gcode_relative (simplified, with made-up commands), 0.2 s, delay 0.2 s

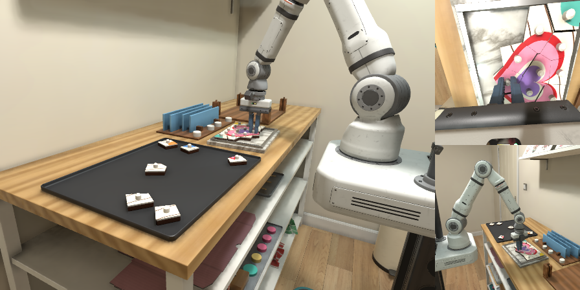R 450 -160 921, 0 0 -100, 100 9 0, 11. Base. Camera 107 847 1200, 42 -85 -31, -89 -45 4

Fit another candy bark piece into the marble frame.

G91 G1 X0.0 Y-0.1 Z1.2 A0.0 B0.0 C0.0 S25.9
